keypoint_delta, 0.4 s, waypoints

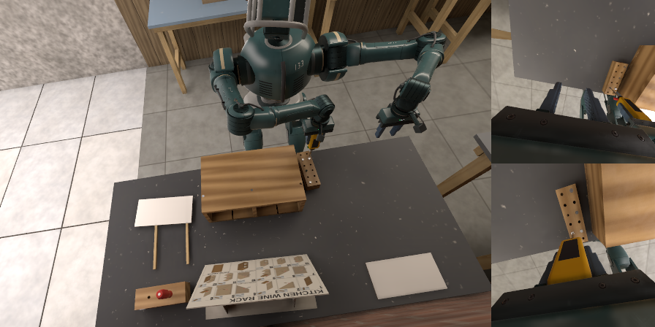R 213 901 594, 0 100 -1, -99 0 -12, 42. L 444 788 536, 0 100 0, -99 0 -11, 44. Base. Camera 1105, -7 87 48, 100 8 0

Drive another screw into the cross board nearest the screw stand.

R496503500492501500511501502 L500501499 B500500500
